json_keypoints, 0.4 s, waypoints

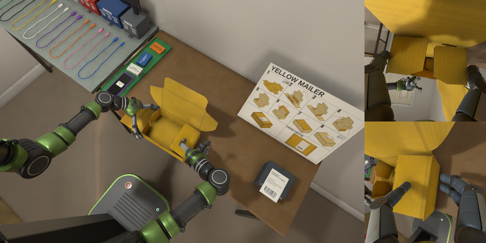R 505 -148 893, 49 48 -73, 29 -88 -38, 59, tips 0 -39 146, 12 38 146, -12 38 147. L 484 77 849, 0 -85 -53, 99 6 -9, 126, tips 0 92 134, 12 -76 145, -12 -97 132. Base. Camera 291 -267 1757, 29 24 -93, 59 -80 -2
{"right": {"points": [446.7, -205.2, 980.7, 493.9, -113.2, 908.0, 516.6, -182.8, 877.8], "thumb": [0.0, -38.6, 145.6], "index": [11.5, 37.7, 146.2], "middle": [-11.5, 37.7, 146.5]}, "left": {"points": [483.0, 179.2, 912.6, 556.2, 81.8, 842.6, 410.9, 72.9, 855.5], "thumb": [0.0, 92.1, 134.3], "index": [11.5, -76.5, 145.2], "middle": [-11.5, -96.7, 132.3]}, "base": [0.0, 0.0, 0.000]}

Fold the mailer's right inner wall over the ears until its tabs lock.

{"right": {"points": [441.4, -162.7, 961.9, 488.6, -87.0, 872.3, 507.6, -162.3, 854.1], "thumb": [0.0, -39.1, 145.6], "index": [11.5, 38.0, 146.2], "middle": [-11.5, 38.1, 146.5]}, "left": {"points": [482.8, 179.1, 912.3, 556.2, 81.7, 842.7, 411.0, 72.7, 855.2], "thumb": [0.0, 91.1, 134.6], "index": [11.5, -74.4, 146.2], "middle": [-11.5, -96.0, 133.0]}, "base": [0.0, -0.1, 0.000]}
